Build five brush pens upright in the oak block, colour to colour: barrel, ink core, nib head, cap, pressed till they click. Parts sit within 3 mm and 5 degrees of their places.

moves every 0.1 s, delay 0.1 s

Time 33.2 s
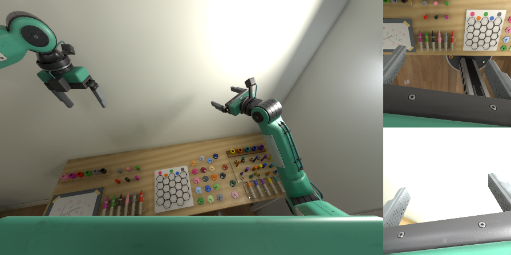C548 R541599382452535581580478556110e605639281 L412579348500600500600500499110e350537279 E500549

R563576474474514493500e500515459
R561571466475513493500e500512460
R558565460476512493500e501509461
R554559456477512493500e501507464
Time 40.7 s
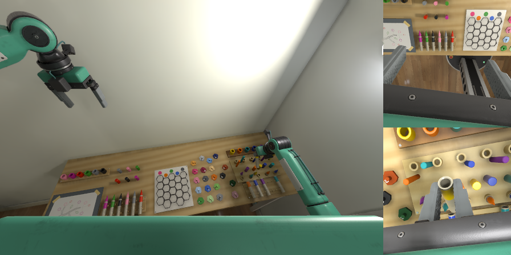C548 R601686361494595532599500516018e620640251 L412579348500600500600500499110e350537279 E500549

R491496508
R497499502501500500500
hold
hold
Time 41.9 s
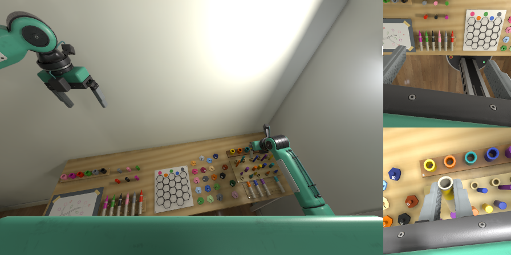C548 R594675369491585552599501516018e617642250 L412579348500600500600500499110e350537279 E500549

R478525521519500503500
R477528522520500503500
R477528521520500503500
R479526519519500503500
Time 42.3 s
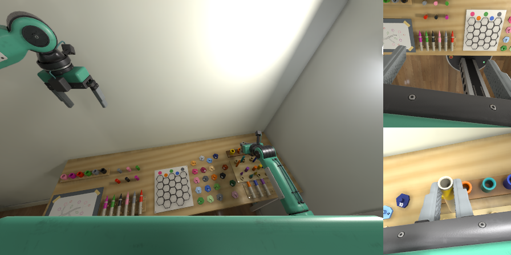C548 R584686379487567573599501517018e607648246 L412579348500600500600500499110e350537279 E500549

R484520514514500503500
R489513509509500502500
R495507504505500501500
R499502500502500500500
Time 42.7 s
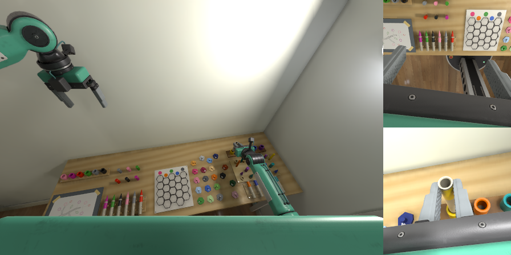C548 R578694384485552584599501517018e598651246 L412579348500600500600500499110e350537279 E500549

hold
hold
R501503499
R501508500500500501500
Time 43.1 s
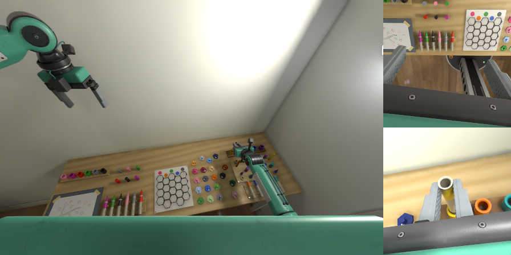C548 R578694385485551585599501517018e598652246 L412579348500600500600500499110e350537279 E500549

R501514500
R501518499
R500518499
R501512499
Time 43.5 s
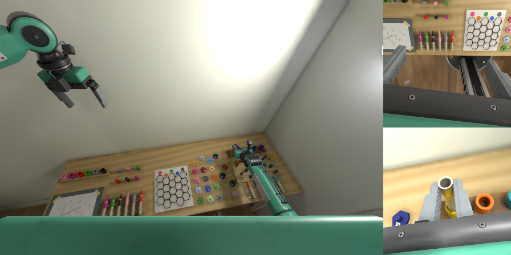C548 R578701385485551585599501517018e598651248 L412579348500600500600500499110e350537279 E500549

R501506498
hold
hold
R500499499
R500499499500500500513
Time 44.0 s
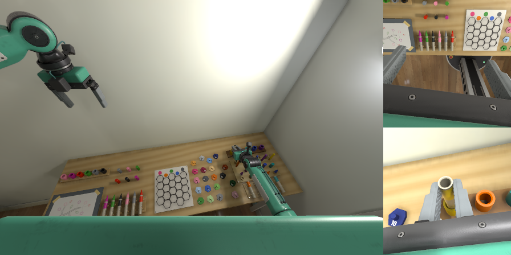C548 R578703385485551585599501517018e598651248 L412579348500600500600500499110e350537279 E500549

hold
hold
hold
R501498499
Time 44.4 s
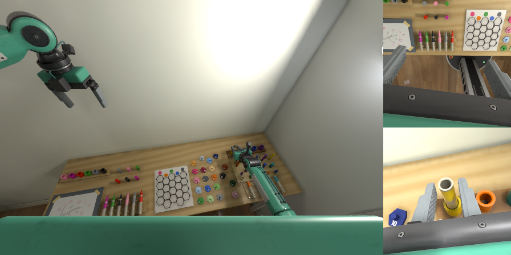C548 R578703385485551584599501517031e598651248 L412579348500600500600500499110e350537279 E500549

R501493499498500500500
R501487499495500499500
R501477498490500498500
R501469497486500498500e500499509
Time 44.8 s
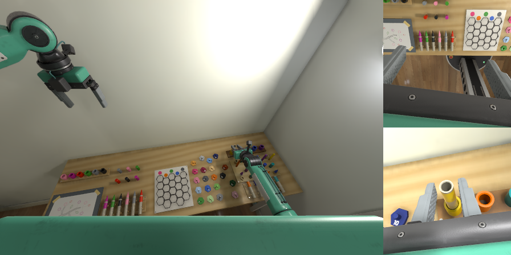C548 R578701384485555583599501517031e598651248 L412579348500600500600500499110e350537279 E500549

R502468495484500497500
R502471491483500497500
R504479485482500497500
R506487480482500497500
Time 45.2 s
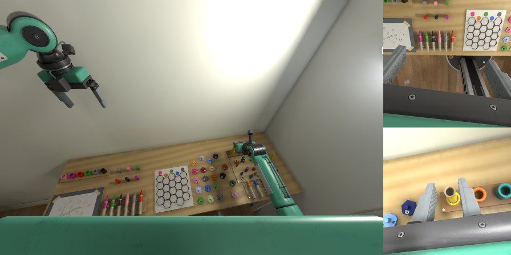C548 R578688382488572568599501516031e600650252 L412579348500600500600500499110e350537279 E500549

R508497473482500497500
R509504468482500497500
R511508464482500497500
R511511463482499497500
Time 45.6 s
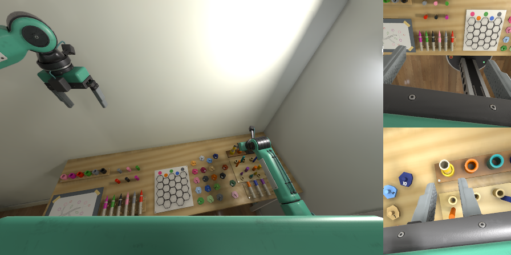C548 R581686371492588546599501516031e604648255 L412579348500600500600500499110e350537279 E500549

R511512462481499497500
R510511462481500497500
R510511462482500497500
R510511463482500497500
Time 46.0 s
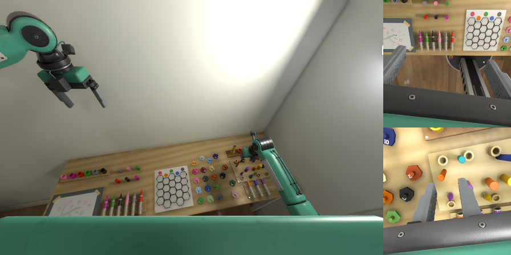C548 R585691355496598520599501516031e609646254 L412579348500600500600500499110e350537279 E500549

R510510463482500497500
R511510464482500497500
R510513466482500497500
R508516470482500497500
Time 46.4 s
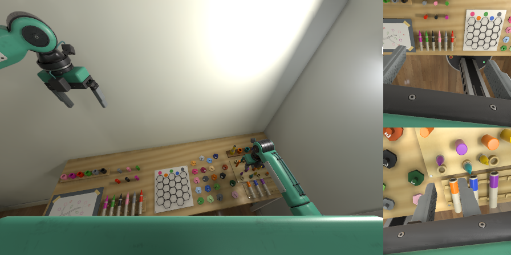C548 R590695340500600494599501516031e612645252 L412579348500600500600500499110e350537279 E500549

R506520476482500497500
R505524480482500497500
R504527485483500496500
R503527489484499497500
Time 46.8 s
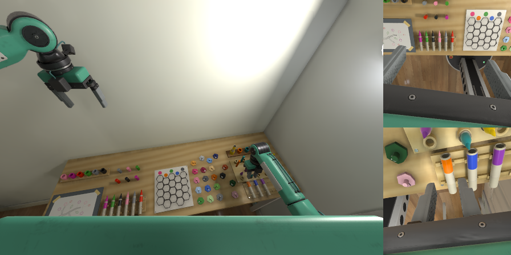C548 R592704329505594467599501516031e610645256 L412579348500600500600500499110e350537279 E500549

R501522494488499498500
R501515497492500498500
R501507498
hold
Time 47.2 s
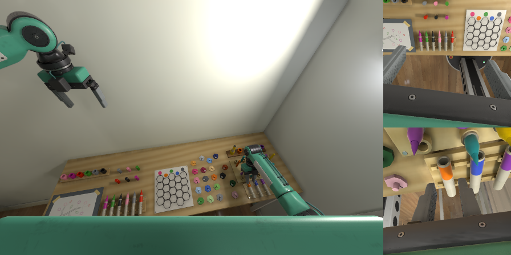C548 R593714326508586450599500517031e606645264 L412579348500600500600500499110e350537279 E500549

hold
hold
R500505499
R500511499
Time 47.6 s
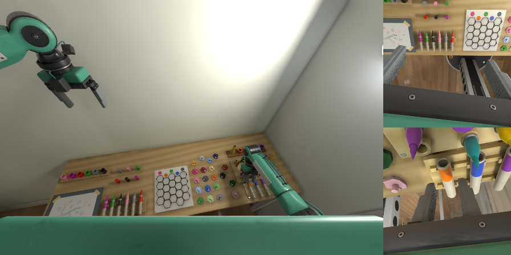C548 R593715326509586449599500517031e605645264 L412579348500600500600500499110e350537279 E500549

R500514500
R501515500
R501511499
R501506499
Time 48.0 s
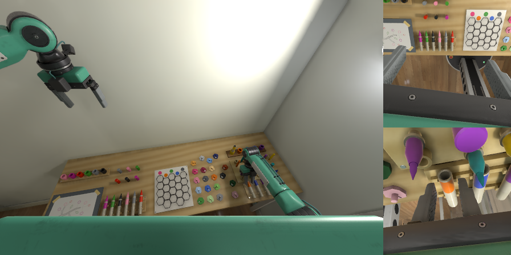C548 R593721326509586449599500517031e604646266 L412579348500600500600500499110e350537279 E500549

R500502499
hold
R500499499500500500483
hold
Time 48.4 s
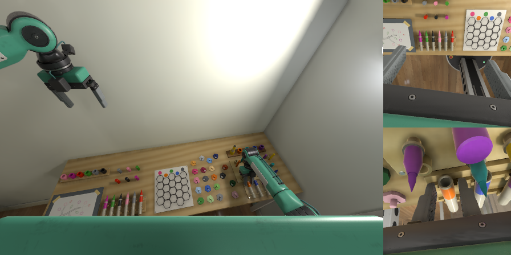C548 R593722326509586449599500517031e603646266 L412579348500600500600500499110e350537279 E500549

hold
hold
R501498500500500501494
R501493500501500501500
R501485500503500500500
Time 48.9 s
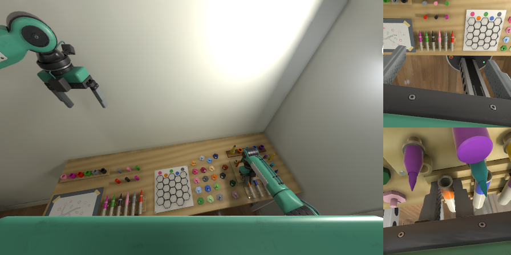C548 R593722326508586449599500517018e603646266 L412579348500600500600500499110e350537279 E500549

R500476500508500501500
R500470501513500503500
R500466504516500503500
R500465507517500503500
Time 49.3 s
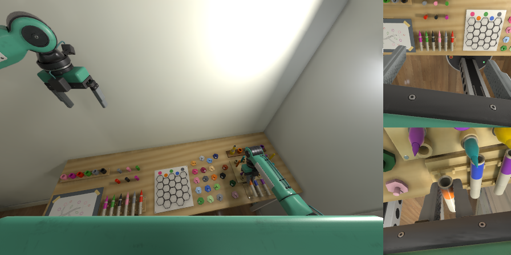C548 R593711327506593463599500517018e610645256 L412579348500600500600500499110e350537279 E500549

R500468512518500503500
R500472519518500504500
R500478526518500504500
R500482532518500503500
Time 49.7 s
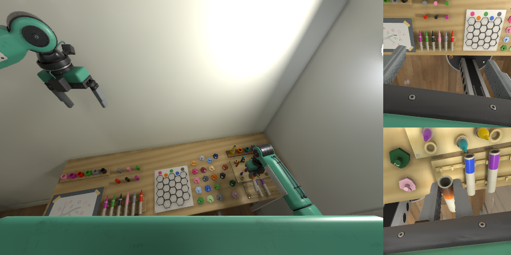C548 R593699333502599485599500517018e614644250 L412579348500600500600500499110e350537280 E500549

R499485536518500503500
R499486538518500503500
R500486538519500503500
R501486537519500503500
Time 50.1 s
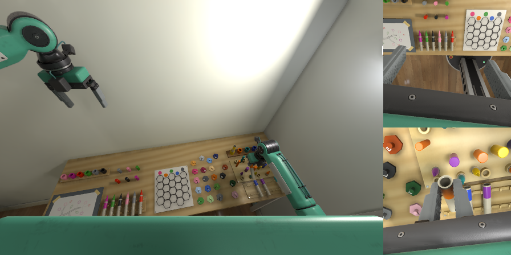C548 R592692348498599512599500517018e614644250 L412579348500600500600500499110e350537279 E500549

R501486537519500503500
R500486537518500504500e490504505
R500485537518500504500e489505506
R500486537519500503500e491504506
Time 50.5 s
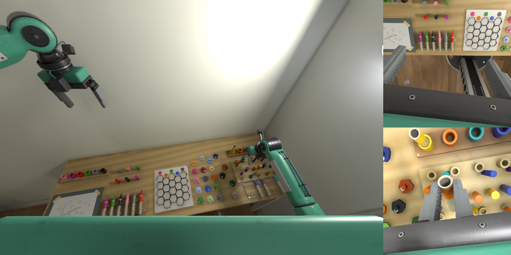C548 R592686365493592538599501517018e611645252 L412579348500600500600500499110e350537279 E500549

R500491534519500503500
R499496529519500503500
R500504523518500503500
R500511518518500503500
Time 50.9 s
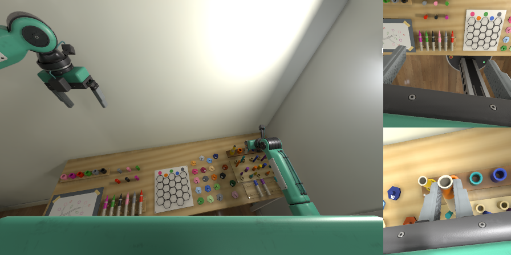C548 R592682380489578562599501517018e608647253 L412579348500600500600500499110e350537279 E500549

R499519513518500504500
R500524508517501503500
R501522502513501502500
R500516499509500501500
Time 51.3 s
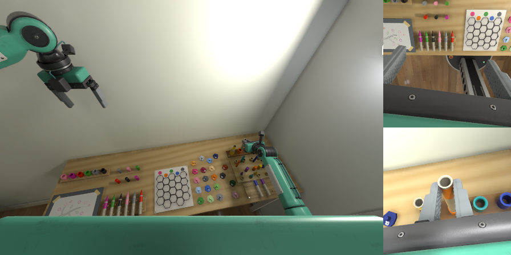C548 R592690387486558580599501517018e604649250 L412579348500600500600500499110e350537279 E500549

R500508499
hold
R500500499500500501500
hold
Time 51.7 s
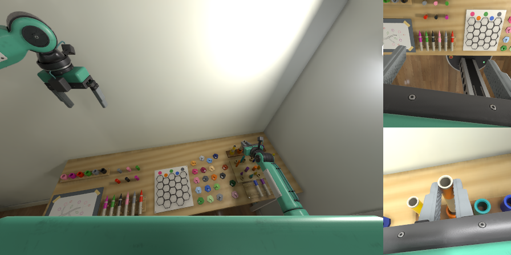C548 R592694387486552584599500517018e604649249 L412579348500600500600500499110e350537279 E500549

hold
R501503498
R500508498
R500514498
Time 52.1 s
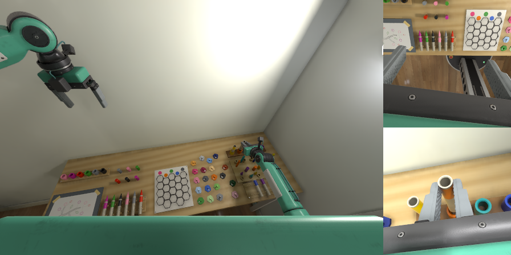C548 R592695387485551584599501517018e605649249 L412579348500600500600500499110e350537279 E500549

R500518499
R500517499
R501513499
R501507499
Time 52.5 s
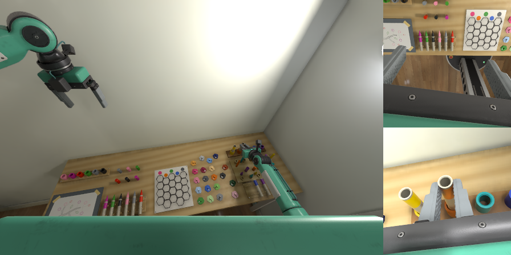C548 R592702387485551585599501517018e605648250 L412579348500600500600500499110e350537279 E500549

hold
hold
R501499499500500500513
hold
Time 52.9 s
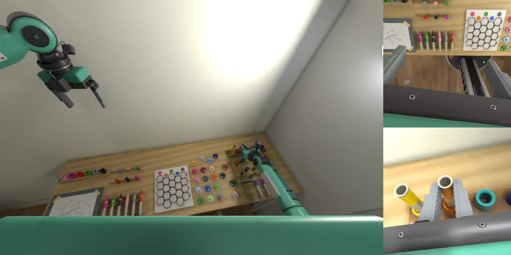C548 R592704387485551584599501517018e605648251 L412579348500600500600500499110e350537279 E500549

R500499499
hold
R500498499
R500493499498500499500
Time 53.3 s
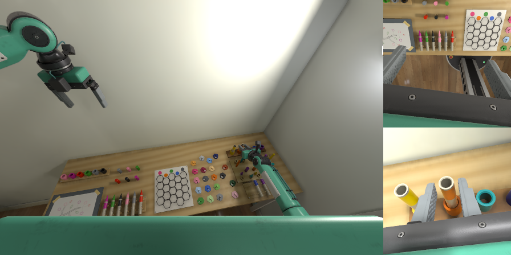C548 R592704387485551584599501517031e605648251 L412579348500600500600500499110e350537279 E500549

R500486498495500499500
R500477497491500499500
R501470497486500498500
R503468495483500497500
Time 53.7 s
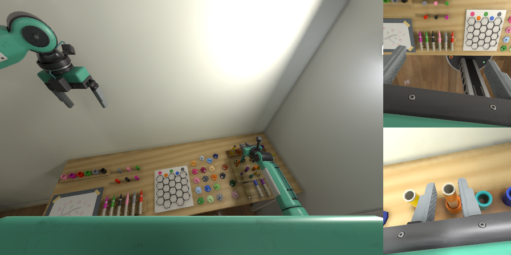C548 R592695386486563577599501517031e603649251 L412579348500600500600500499110e350537279 E500549

R507470492482500497500
R512478487482500497500
R517487482482500496500
R522497476482500497500
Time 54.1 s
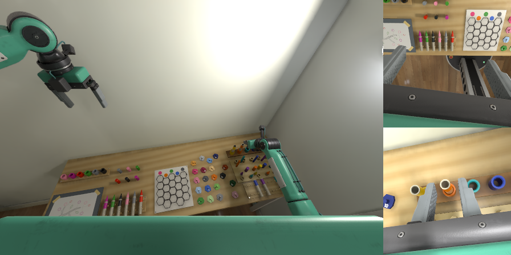C548 R596686382489580560599501516031e608646255 L412579348500600500600500499110e350537279 E500549

R527504471482500497500e517490503
R531508468482500497500
R532510466482500497500
R532511466482500497500
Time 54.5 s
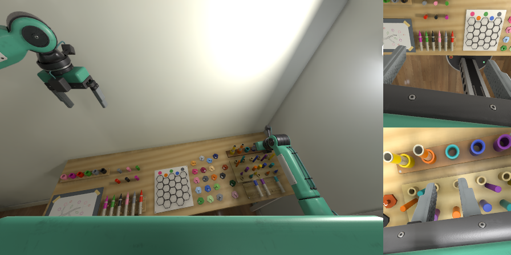C548 R607688369494593536599500516031e616642256 L412579348500600500600500499110e350537279 E500549

R531511467482500497500
R532510467482500497500
R532510466482500497500
R532509466482500497500
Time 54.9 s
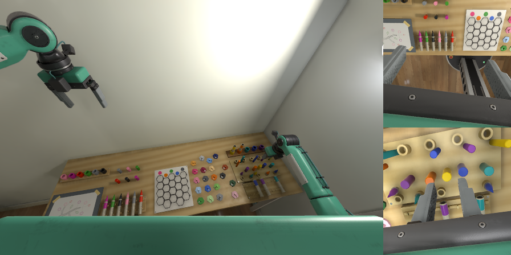C548 R621693355498599510599500516031e623637256 L412579348500600500600500499110e350537279 E500549

R530509467482500497500
R527512470482500497500
R524516473482499497500
R520520478482500496500
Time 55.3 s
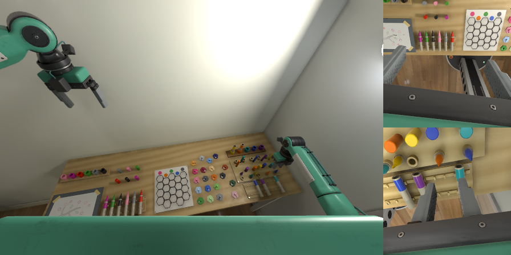C548 R633698342502599483599501516031e628632258 L412579348500600500600500499110e350537279 E500549

R515523482483500496500
R510527486483500497500
R506528490484500497500
R503522494488500497500
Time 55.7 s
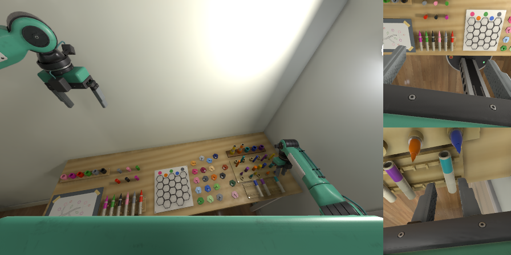C548 R639710335506591458599501516031e626632267 L412579348500600500600500499110e350537279 E500549

R500514497492500498500
R500506498
hold
hold
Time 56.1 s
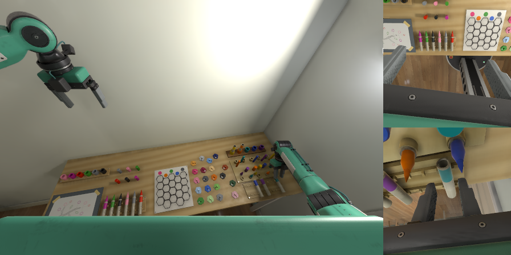C548 R640715333508586449599500516031e620632276 L412579348500600500600500499110e350537279 E500549

hold
R499504500
R499510500500499500500
R499514500
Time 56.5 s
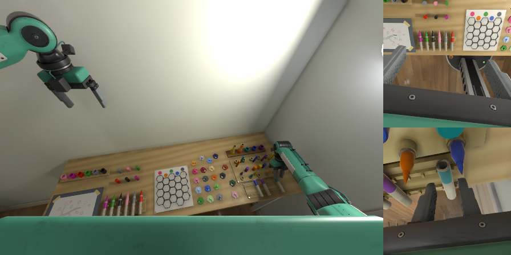C548 R640717334508586449599500516031e620632277 L412579348500600500600500499110e349537279 E500549

R499515500
R500511499
R500505499
hold
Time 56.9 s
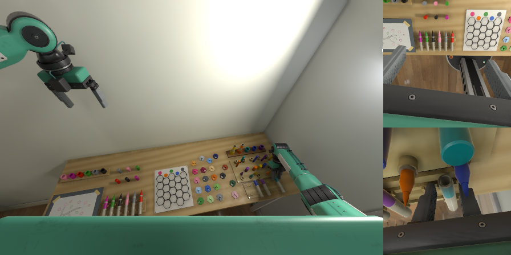C548 R640722334509586449599500517031e617632280 L412579348500600500600500499110e350537279 E500549

R500500499
R500500499500500500483
hold
R500499499
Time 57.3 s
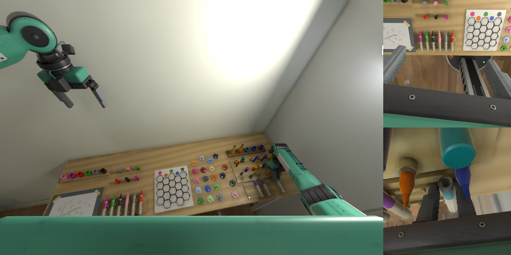C548 R640723334509586449599500517018e616633281 L412579348500600500600500499110e350537279 E500549

hold
R500498499
R500492499501500500494
R500484499503500501500
R500474500508500502500
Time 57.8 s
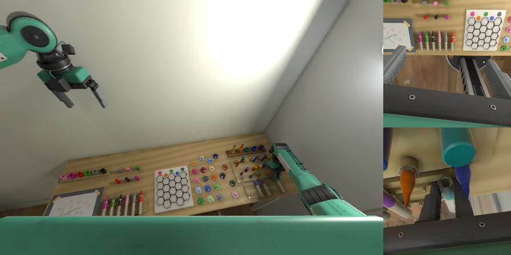C548 R640721334509586450599500517018e617633280 L412579348500600500600500499110e350537279 E500549

R500466502513500502500
R499461503516501503500
R498460505517501504500
R495463510518500504500
